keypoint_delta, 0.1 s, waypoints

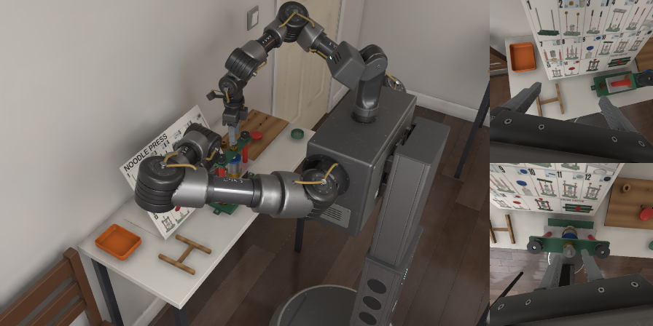R -42 1046 1347, -1 100 0, 25 0 97, 38. L -178 1070 1122, -28 87 40, 82 0 58, 110. Base. Camera 1322, 0 66 75, 100 1 0

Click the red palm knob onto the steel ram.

R509488533490500465509500534 L500500501499500500499500499 B500500501
